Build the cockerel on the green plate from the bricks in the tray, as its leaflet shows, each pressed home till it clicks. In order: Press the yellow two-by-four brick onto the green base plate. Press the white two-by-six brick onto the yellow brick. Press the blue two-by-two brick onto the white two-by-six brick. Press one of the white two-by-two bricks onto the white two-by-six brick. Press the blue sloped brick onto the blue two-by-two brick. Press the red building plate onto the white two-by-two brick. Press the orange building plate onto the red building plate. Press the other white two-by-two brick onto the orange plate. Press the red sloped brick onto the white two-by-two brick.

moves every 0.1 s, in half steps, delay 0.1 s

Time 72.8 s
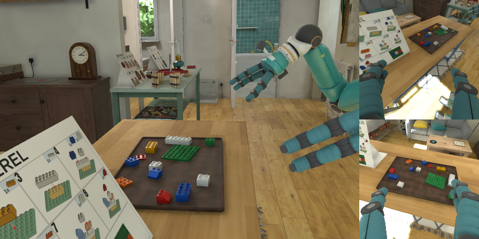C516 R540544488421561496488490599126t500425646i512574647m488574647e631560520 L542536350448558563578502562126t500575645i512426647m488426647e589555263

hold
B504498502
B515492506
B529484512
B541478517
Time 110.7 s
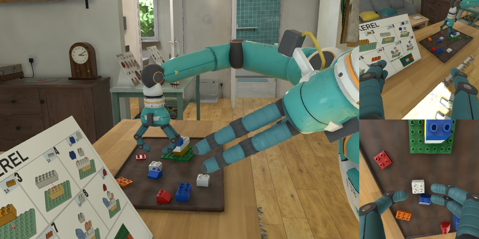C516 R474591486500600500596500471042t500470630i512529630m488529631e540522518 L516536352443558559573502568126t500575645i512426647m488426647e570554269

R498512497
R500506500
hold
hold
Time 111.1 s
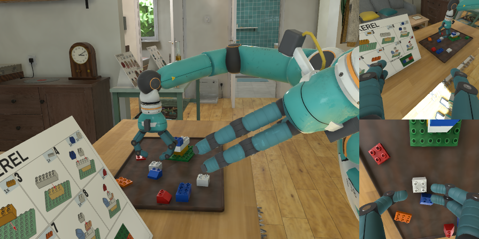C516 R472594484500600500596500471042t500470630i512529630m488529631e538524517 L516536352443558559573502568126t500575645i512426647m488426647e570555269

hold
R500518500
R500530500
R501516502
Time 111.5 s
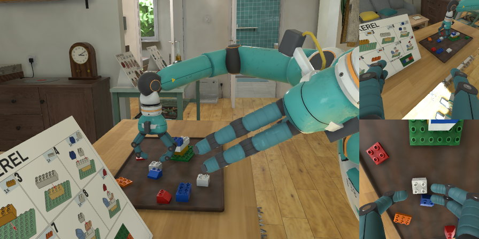C516 R473597484500600500596500471042t500470630i512529630m488529631e538525517 L516536352443558559573502568126t500575645i512426647m488426647e570555269

R501496504
R501506504
R501524502
R501528502
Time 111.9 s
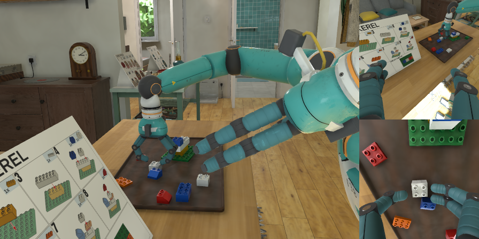C516 R473599484500600500596500471042t500470630i512529630m488529631e538526517 L516536352443558559573502568126t500575645i512426647m488426647e570555269

R501516502
R500506500
hold
hold
Rt500505500i500496500m500496500
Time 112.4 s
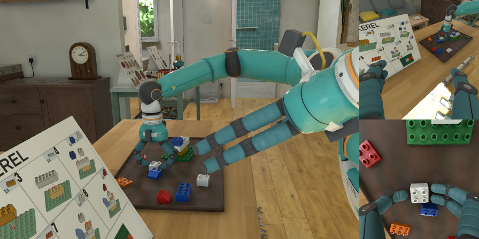C516 R473602485500600500596500471042t500470630i512529630m488529631e538527517 L516536352443558559573502568126t500575645i512426647m488426647e570555269

Ri500495500m500495500
Rm500495500
Rt500503500i500495501m500495500
Ri500495501m500495500
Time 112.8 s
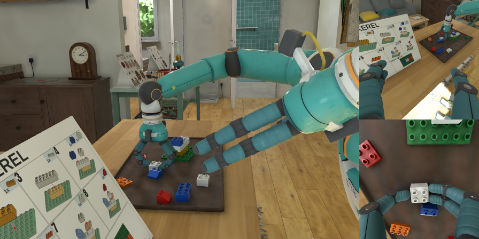C516 R473602485500600500596500471032t500475630i512524630m488524631e538527517 L516536352443558559573502568126t500575645i512426647m488426647e570555269

Rt500502500i500495500m500495500
Rt500499499i500499499m500500499
Rt500504497i500496498m500496498
Rt500510494i500492496m500492496
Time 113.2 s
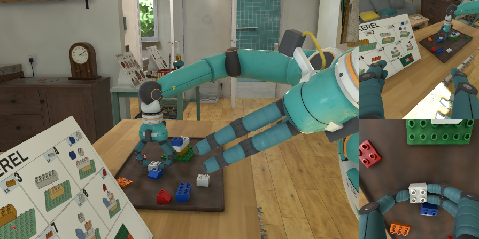C516 R473602485500600500596500471030t500475630i512521631m488521631e538527517 L516536352443558559573502568126t500575645i512426647m488426647e570555269

Rt500513493i500489495m500490495
R500496500t500512495
R500476500t500513495i500489496m500489496
R503452505t500514494
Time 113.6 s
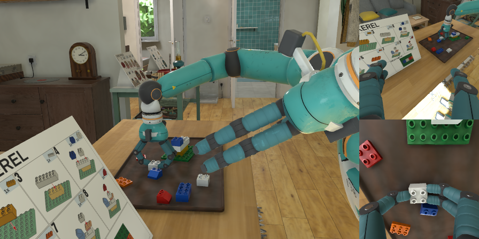C516 R473601485500600500596500471026t500477628i512520630m488520629e538527517 L516536352444558559573502568126t500575645i512426647m488426647e570555269

R515436526
R530432550i500488495
R542442571499502498500
R548456584
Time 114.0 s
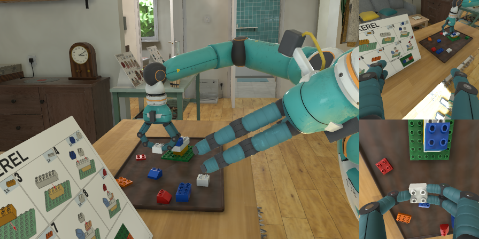C516 R477588492500600500596500471026t500477629i512520630m488520630e544519520 L516536352444558559573502568126t500575645i512426647m488426647e570555269

R552470590500502500500
R555482593500504500500
R555494593499504498500
R551506589499504498500
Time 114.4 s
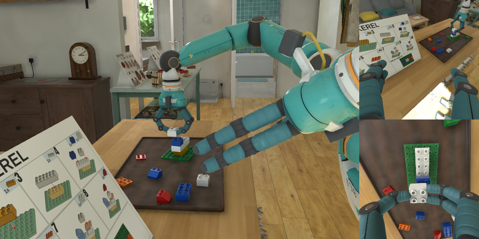C516 R488582511500600500595500468026t500477629i512520630m488520630e558504523 L516536352444558559573502568126t500575645i512426647m488426647e570555269

R538522566
R526532541
R511526519
R505516507
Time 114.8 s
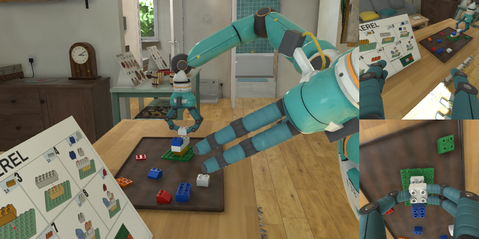C516 R496587524500600500594500467026t500477629i512520630m488520630e563497522 L516536352444558559573502568126t500575645i512426647m488426647e570555269

hold
hold
hold
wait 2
R496504501
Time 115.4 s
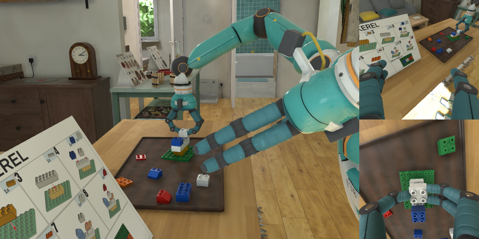C516 R496588524500600500594500467026t500477629i512520630m488520630e563498522 L516536352443558559573502568126t500575645i512426647m488426647e570555269

R493508500
R494510502
R498508501
hold
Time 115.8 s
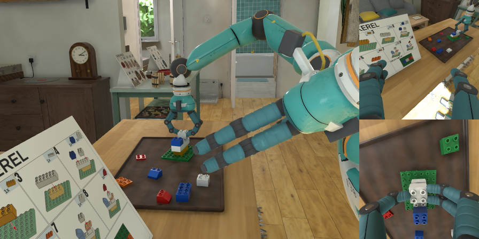C516 R495590524500600500594500467026t500477629i512520630m488520630e562499522 L516536352444558559573502568126t500575645i512426647m488426647e570555269

hold
R500502500
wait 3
R500508500
R502514499
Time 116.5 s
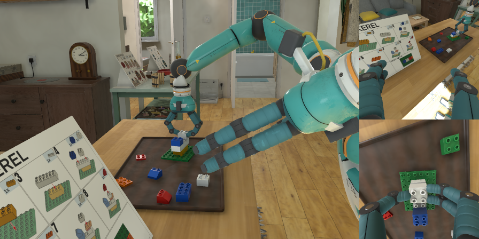C516 R495590524500600500594500467026t500477629i512520630m488520630e562499522 L516536352443558559573502568126t500575645i512426647m488426647e570555269

R502520499
R502526499
hold
hold
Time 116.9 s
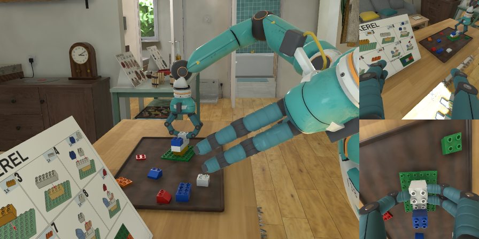C516 R495592524499600500594501467026t500477628i512520629m488520629e562500522 L516536352443558559573502568126t500575645i512426647m488426647e570555269

R502512499
R502506499
R500500500
R500496500
R500496500
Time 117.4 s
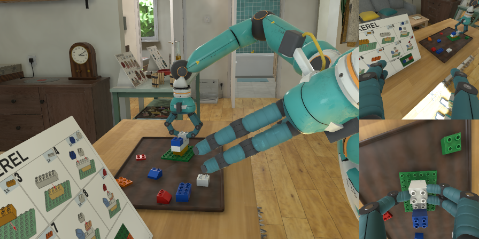C516 R495591524500600500594500467026t500477629i512520630m488520630e562500522 L516536352444558559573502568126t500575645i512426647m488426647e570555269

hold
hold
hold
Rt500507497i500494498m500494498
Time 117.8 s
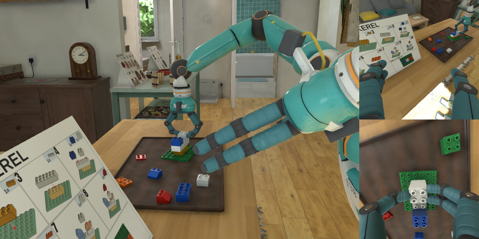C516 R495591524500600500594500467026t500477629i512520630m488520630e562500522 L516536352443558559573502568126t500575645i512426647m488426647e570555269

R500502500t500500499i500499500m500499500
Rt500498500i500501500m500501500
R500500500t500498500i500503500m500503500
R500498500t500497500i500504499m500504499
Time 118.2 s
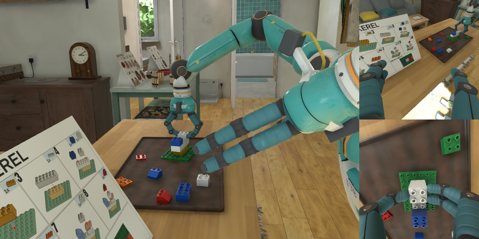C516 R495591524500600500594500467030t500475629i512521631m488521631e562500522 L516536352443558559573502568126t500575645i512426647m488426647e570555269

R500494500t500494501i500507500m500507500
R499482498t500495500
R497472492t500498500
R487474470500504500500
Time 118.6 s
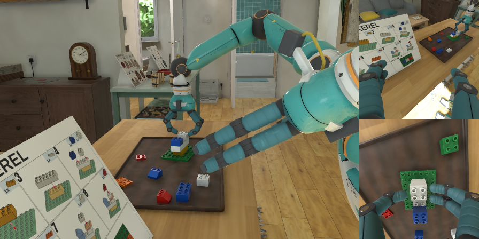C516 R495588524500600500594500467041t500469629i512528630m488527630e562499522 L516536352443558559573502568126t500575645i512426647m488426647e570555269

R476482444500506500500i500501500m500501500
R466492422500508500500
R460500411500508500500
R457506406500510500500
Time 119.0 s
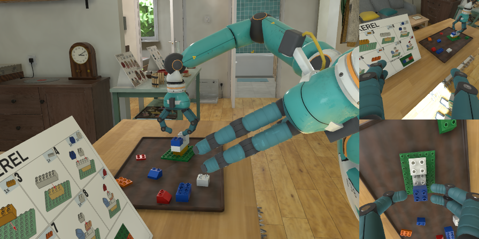C516 R489585511500600500593500463042t500470629i512529630m488529630e560501522 L516536352443558559573502568126t500575645i512426647m488426647e570555269

R457508403500510500500
R459512405501510502500e439556486
R459514405501508502500e436554478
R459518405500508500500
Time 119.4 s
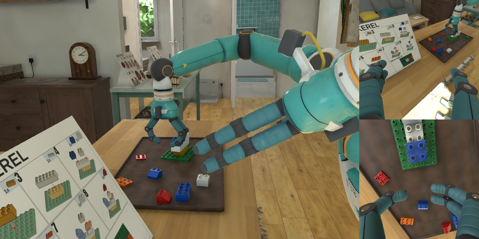C516 R479587488500600500590500455042t500470629i512529630m488529630e545517520 L516536353443558559573503568126t500575645i512426647m488426647e570554269

R463524414500508500500
R471526433500506500500
R481526455500504500500
R491522480
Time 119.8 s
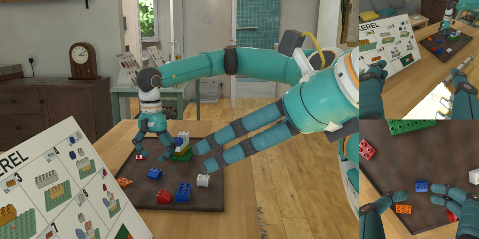C516 R473592474501600500587499451042t500470629i512529630m488529630e536525515 L516536352443558559573502568126t500575645i512426647m488426647e570554269

R498514494
hold
hold
hold
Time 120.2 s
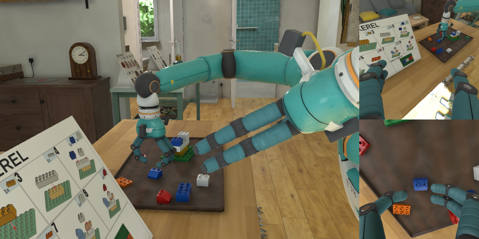C516 R472595472501600500587500451042t500470629i512529630m488529630e534528513 L516536352443558559573502568126t500575645i512426647m488426647e570555269

R500516500
R500530500
R503520501
R506504501
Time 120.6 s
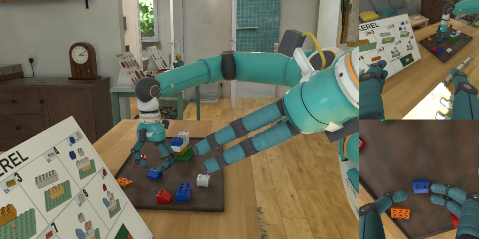C516 R472598472501600500587500451042t500470629i512529630m488529630e533529513 L516536352444558559573502568126t500575645i512426647m488426647e570555269

R506512501498498501500
R506530501
R503528501
R500516500
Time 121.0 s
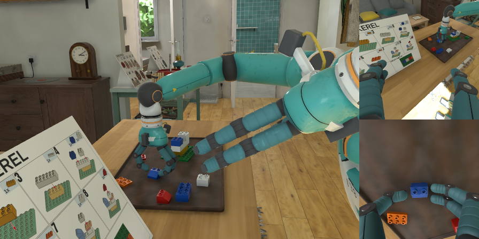C516 R474602472500600500588500452042t500470629i512529630m488529630e534530514 L516536352443558559573502568126t500575645i512426647m488426647e570555269

R500506500
hold
R500500500
hold
Rt500505500i500496500m500496500
Rt500506500i500495500m500495500
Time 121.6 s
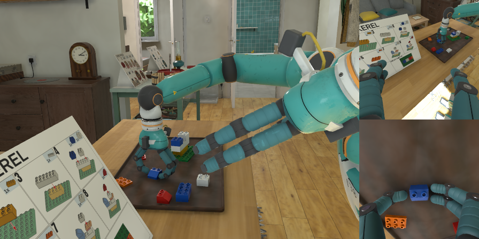C516 R474603472500600500588500452042t500470629i512529630m488529630e534531514 L516536352443558559573502568126t500575645i512426647m488426647e570555269

Ri500495500m500495500
Ri500495500m500495500
Rt500502500i500495500m500495500
Ri500495500m500495500
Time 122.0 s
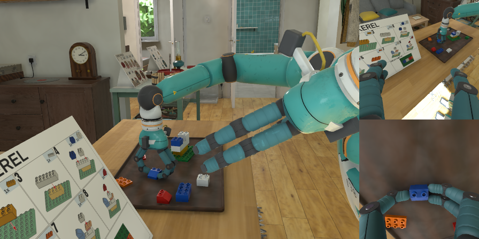C516 R474603472500600500588500452031t500475629i512523630m488523630e534531514 L516536352443558559573502568126t500575645i512426647m488426647e570555269

Rt500500499i500499499m500499499
Rt500506497i500495498m500495498
Rt500511494i500491495m500491495
Rt500513494i500490495m500490495
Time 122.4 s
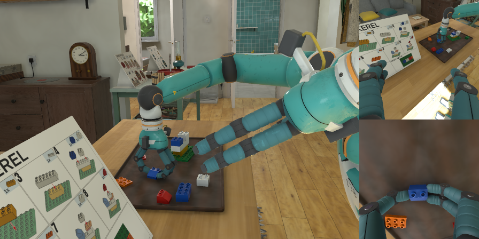C516 R474603472500600500588500452028t500476629i512521630m488521630e534531514 L516536352443558559573502568126t500575645i512426647m488426647e570555269

R500496500t500513494i500488495m500488495
R501480502500498500500i500489496m500489496
R499460503500492500500t500513494
R502454506500482500500
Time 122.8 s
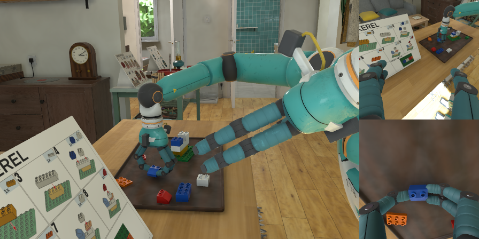C516 R474601472500600500588500453026t500477629i512520630m488520630e534530514 L516536352444558559573502568126t500575645i512426647m488426647e570555269

R505456511500472500500
R505464514500466500500
R506470515502464499500
R505474514502462499500
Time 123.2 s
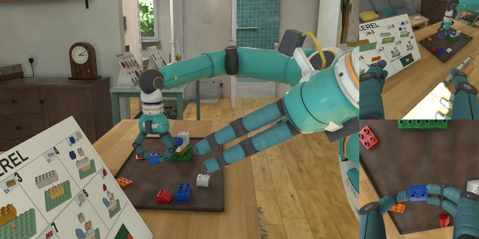C516 R475592475500600500596500473026t500477629i512520630m488520630e536526515 L516536352443558559573502568126t500575645i512426647m488426647e570555269

R505476514500462500500
R506480515499464498500
R507482514499464498500
R506484515500462500500
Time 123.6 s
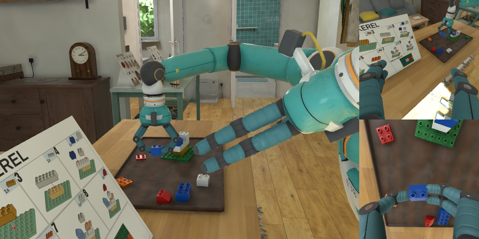C516 R476587478500600500600500500026t500477629i512520630m488520630e539523517 L516536352443558559573502568126t500575645i512426647m488426647e570555269

R506484515500462500500
R506486515500462500500
R506486515500462500500
R506488513499464498500
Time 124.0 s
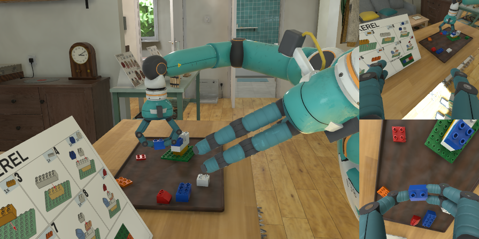C516 R477584481500600500596500529026t500477629i512520630m488520630e541520518 L516536352444558559573502568126t500575645i512426647m488426647e570555269

R505488514499464498500
R506488515500462500500
R506488515500462500500
R506488515500462500500
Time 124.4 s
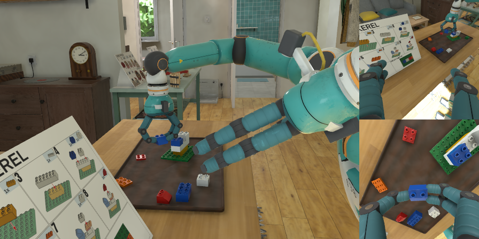C516 R478581484500600500584500554026t500477629i512520630m488520630e544518519 L516536352444558559573502568126t500575645i512426647m488426647e570555269

R506490515500462500500
R506492513500462500500
R507492514500464500500
R506492515500464500500
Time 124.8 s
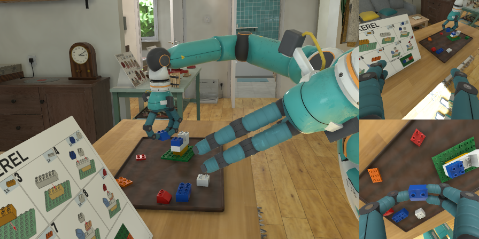C516 R480579487500600500565500576026t500477629i512520630m488520630e546515520 L516536352443558559573502568126t500575645i512426647m488426647e570555269

R506490515499462498500
R506492515499462498500
R505492514500462500500
R505494514500462500500
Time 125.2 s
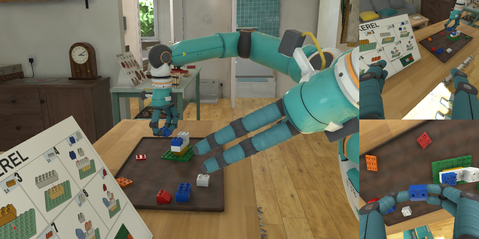C516 R481577491500600500542500591026t500477629i512520630m488520630e548513521 L516536352444558559573502568126t500575645i512426647m488426647e570555269

R506494515500464500500
R506494515500464500500
R507494514500462500500
R506494515500462500500
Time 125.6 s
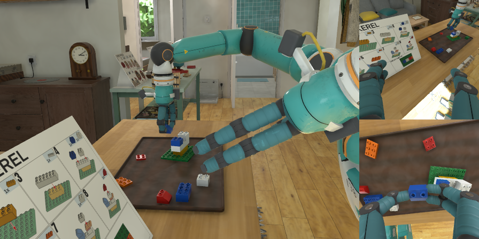C516 R482576494500600500515500599026t500477629i512520630m488520630e551511522 L516536352443558559573502568126t500575645i512426647m488426647e570555269

R506496515499462498500
R505496514499462498500
R506496515500464500500
R506496515500464500500
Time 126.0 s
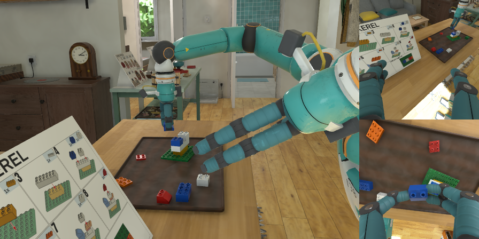C516 R483575497500600500487500599026t500477629i512520630m488520630e553508522 L516536352444558559573502568126t500575645i512426647m488426647e570555269

R507498514500462500500
R507500514500462500500
R507500514500462500500
R505500514500462500500
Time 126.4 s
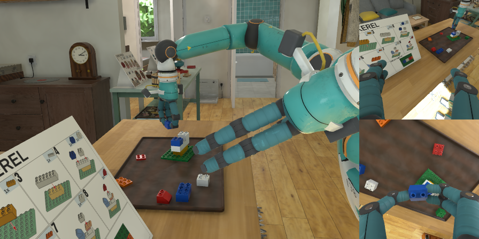C516 R485574500500600500460500591026t500477629i512520630m488520630e555506522 L516536352443558559573502568126t500575645i512426647m488426647e570555269

R506500515500462500500
R506502515499464498500
R505502514499464498500
R505504514500462500500
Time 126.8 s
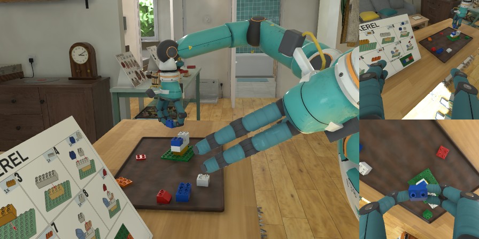C516 R486574503500600500436500577026t500477629i512520630m488520630e557504522 L516536352443558559573502568126t500575645i512426647m488426647e570555269

R506506515500462500500
R507508514500462500500
R507512514500462500500
R507516514500464500500
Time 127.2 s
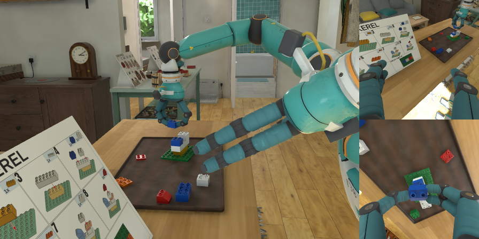C516 R487576507500600500417500555026t500477629i512520630m488520630e558502522 L516536352443558559573502568126t500575645i512426647m488426647e570555269

R505522514500466500500
R504530509500474500500
R502534506500482500500
R501526504
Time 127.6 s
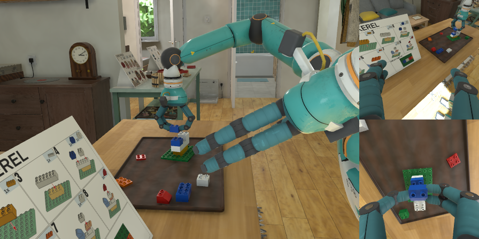C516 R488581509500600500407500536026t500477629i512520630m488520630e559502522 L516536352443558559573502568126t500575645i512426647m488426647e570555269

R501516502
hold
hold
hold
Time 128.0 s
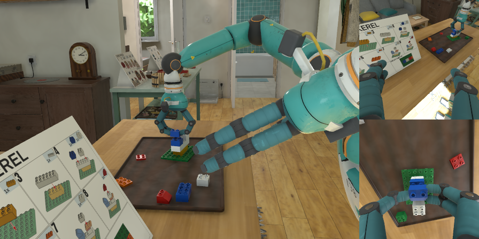C516 R488584509500600500406500534026t500477629i512520630m488520630e558503522 L516536352443558559573502568126t500575645i512426647m488426647e570555269

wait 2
R501504497
R502510496
R502512496
hold
R500504500
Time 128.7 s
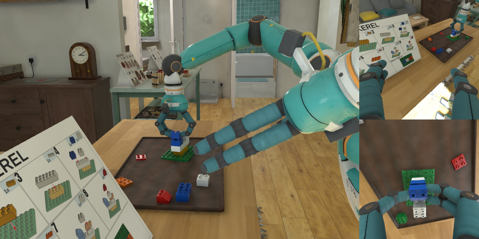C516 R489586509500600500406500534026t500477629i512520630m488520630e558503523 L516536352443558559573502568126t500575645i512426647m488426647e570555269

hold
hold
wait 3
R501500502
hold
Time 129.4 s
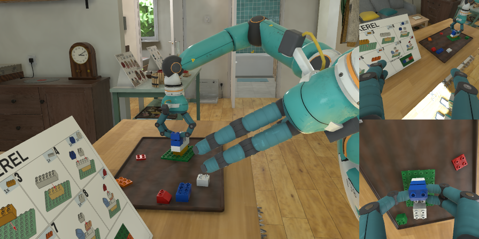C516 R489586509500600501406500534026t500477629i512520630m488520630e558504523 L516536352443558559573502568126t500575645i512426647m488426647e570555269

R500504500
R500504500
hold
R500504500499502498500
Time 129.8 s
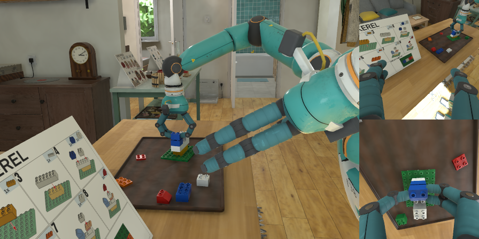C516 R489587509500600501406500534026t500477629i512520630m488520630e558504523 L516536352443558559573502568126t500575645i512426647m488426647e570555269

hold
R500502500500500500500
hold
hold
R500510500498500501500
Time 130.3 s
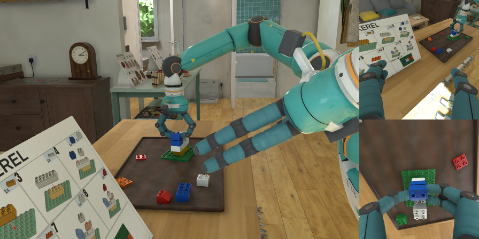C516 R489587509500600500406500534026t500477629i512520630m488520630e558504523 L516536352444558559573502568126t500575645i512426647m488426647e570555269

R502518499
R503522501497500499500
R503526501
R502524499
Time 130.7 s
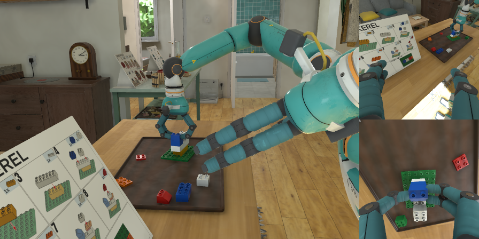C516 R489588509499600499406499534026t500477628i512520629m488520629e558504523 L516536352443558559573502568126t500575645i512426647m488426647e570555269

hold
R502516499501500497500
R502508499
R502502499502500499500
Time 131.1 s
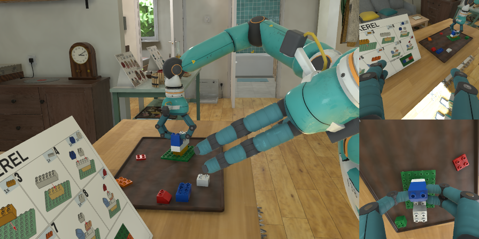C516 R489588509499600499406500534026t500477628i512520629m488520629e558504523 L516536352443558559573502568126t500575645i512426647m488426647e570555269

R500498500
R500498500
hold
hold
Rt500507497i500494498m500494498
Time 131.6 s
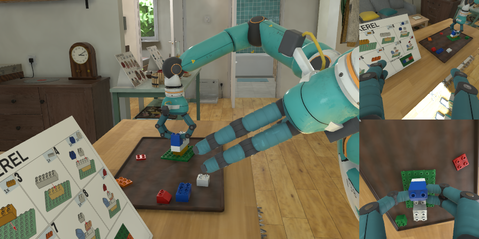C516 R489587509500600500406500534027t500476629i512520630m488520630e558504523 L516536352443558559573502568126t500575645i512426647m488426647e570555269

R500502500t500500499i500499500m500499500
Rt500498500i500501500m500501500
R500500500t500498500i500503500m500503500
Rt500497500i500504500m500504500
R500494500t500494501i500507500m500507500
R498480501500502500500
R494464499500506500500t500498500
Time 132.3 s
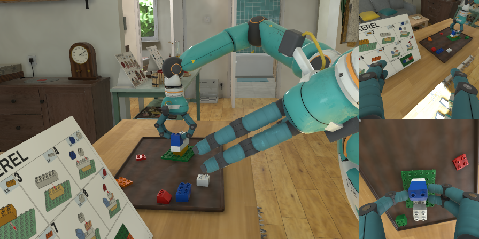C516 R489587509500600500406500534036t500472629i512525630m488525630e558504523 L516536352443558559573502568126t500575645i512426647m488426647e570555269

R484466499500516500500
R474476498500524500500t500501500
R466488499500532500500
R462496497500536500500i500501501
